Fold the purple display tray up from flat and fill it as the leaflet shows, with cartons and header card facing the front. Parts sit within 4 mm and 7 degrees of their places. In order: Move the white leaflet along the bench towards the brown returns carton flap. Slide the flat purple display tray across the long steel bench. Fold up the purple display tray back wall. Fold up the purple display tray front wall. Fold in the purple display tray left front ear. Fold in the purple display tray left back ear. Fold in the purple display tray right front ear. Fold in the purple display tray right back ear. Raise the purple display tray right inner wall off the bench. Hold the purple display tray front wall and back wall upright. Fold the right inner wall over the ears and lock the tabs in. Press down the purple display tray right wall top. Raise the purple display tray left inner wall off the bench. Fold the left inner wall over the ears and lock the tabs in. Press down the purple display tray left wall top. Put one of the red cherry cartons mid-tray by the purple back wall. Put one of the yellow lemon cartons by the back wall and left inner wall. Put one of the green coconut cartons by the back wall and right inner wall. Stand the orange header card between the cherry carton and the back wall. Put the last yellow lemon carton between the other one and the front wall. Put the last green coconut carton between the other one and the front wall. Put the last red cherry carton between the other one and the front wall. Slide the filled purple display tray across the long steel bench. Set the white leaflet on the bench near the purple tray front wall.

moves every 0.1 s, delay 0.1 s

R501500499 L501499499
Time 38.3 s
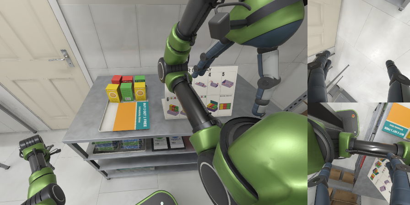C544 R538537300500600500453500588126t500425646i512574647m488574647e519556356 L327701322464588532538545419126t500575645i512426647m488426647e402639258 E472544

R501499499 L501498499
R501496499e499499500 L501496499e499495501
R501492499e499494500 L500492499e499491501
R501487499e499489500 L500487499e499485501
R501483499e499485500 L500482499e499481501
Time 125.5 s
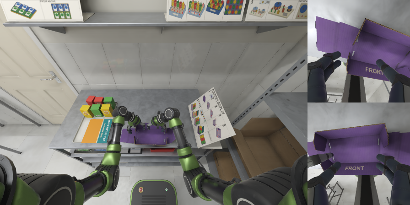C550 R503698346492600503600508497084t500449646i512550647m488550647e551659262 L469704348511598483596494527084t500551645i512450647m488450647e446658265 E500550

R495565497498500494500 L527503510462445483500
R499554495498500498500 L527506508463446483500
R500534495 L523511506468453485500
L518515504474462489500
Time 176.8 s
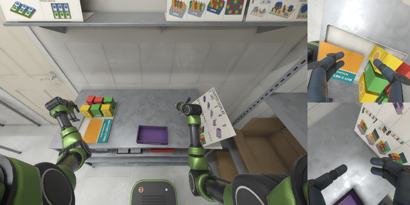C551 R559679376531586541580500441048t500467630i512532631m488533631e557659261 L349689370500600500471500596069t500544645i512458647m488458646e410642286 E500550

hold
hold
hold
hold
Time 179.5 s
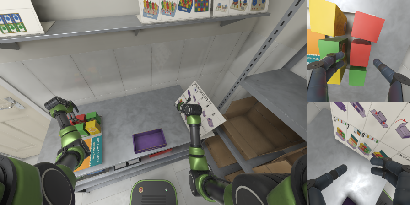C550 R558679377530586541580500441048t500467630i512532631m488533631e556659261 L348688370500600500470500595069t500543645i512458647m488458646e408640288 E500550

hold
hold
hold
hold
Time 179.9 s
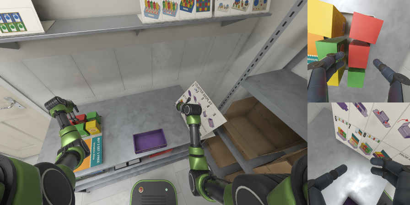C551 R559679376531586541580500441048t500467630i512532631m488533631e557659260 L349689370500600499470501595069t500544645i512458647m488458646e409640287 E500550

hold
hold
hold
L503498500
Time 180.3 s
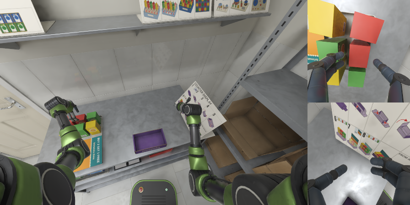C551 R559679377531586541580500441048t500467630i512532631m488533631e556659261 L348689370500600499470500595069t500543645i512458647m488458646e409640287 E500550

L505498500501501500500
L505498501
L504498501
L503498500500501500500
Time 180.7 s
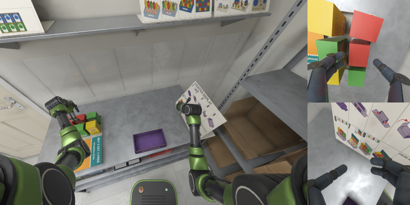C551 R559679376531586541580500441048t500467630i512532631m488533631e556659261 L349689371500600500470500596069t500543645i512458647m488458646e409641287 E500550

hold
hold
L501499499
hold
hold
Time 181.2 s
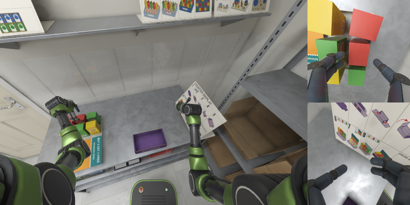C551 R559679376531586541580500441048t500467630i512532631m488533631e557659261 L350689371500600500471500596069t500544645i512458647m488458646e409641287 E500550

L501511499
L500522499
L501529498
L501526499
L501517499
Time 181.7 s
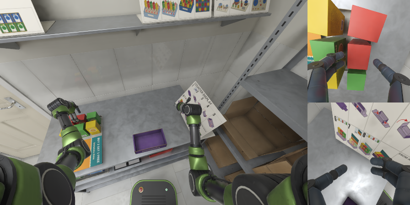C551 R559679376531586541580500441048t500467630i512532631m488533631e556659261 L349694371500600500471500596069t500543645i512458647m488458646e409641287 E500550

L501510499
hold
hold
hold
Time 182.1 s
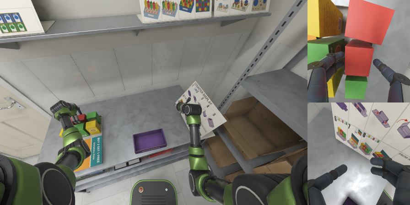C551 R559679376531586541580500441048t500467630i512532631m488533631e557659261 L349699371500600500471500596069t500543645i512458647m488458646e409641287 E500550

hold
hold
hold
L501498498
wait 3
L501498499
hold
hold
Lt500495500i500505500m500505500
hold
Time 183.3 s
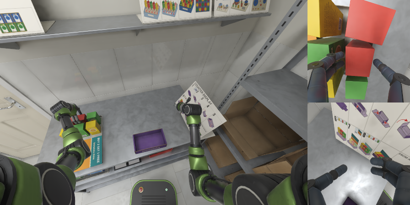C551 R559679376531586541580500441048t500467630i512532631m488533631e556659261 L349699371500600500471500596068t500543645i512458647m488458646e409641287 E500550

Lt500495500i500505500m500505500
Lt500495500i500505500m500505500
Lt500495500i500505500m500505500
Lt500495500i500505500m500505500
